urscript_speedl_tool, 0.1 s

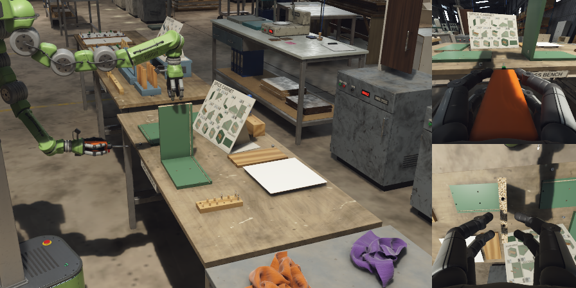R -187 662 2156, 0 100 0, -31 0 95, 36, tips 19 -26 146, 18 26 146, -18 26 146, -18 -26 147. L -552 934 2200, 96 11 26, 26 0 -97, 35, tips 19 25 145, 18 -26 146, -18 -25 146, -18 26 146. Base. Camera 988, 0 39 92, 100 0 0

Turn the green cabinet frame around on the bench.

speedl(in_tool([0.000, 0.000, 0.000, 0.00, 0.00, 0.00]), a=5) # right
rq_move(182) # right
set_thumb([0.000, 0.000, 0.000]) # right
set_index([0.000, 0.000, 0.000]) # right
set_middle([0.000, 0.000, 0.000]) # right
set_ring([0.000, 0.000, 0.000]) # right
speedl(in_tool([0.011, -0.061, -0.016, 0.32, 0.12, -0.25]), a=5) # left
rq_move(214) # left
set_thumb([0.000, 0.000, 0.000]) # left
set_index([0.000, 0.000, 0.000]) # left
set_middle([0.000, 0.000, 0.000]) # left
set_ring([0.000, 0.000, 0.000]) # left
set_base([0.000, 0.000, 0.00])
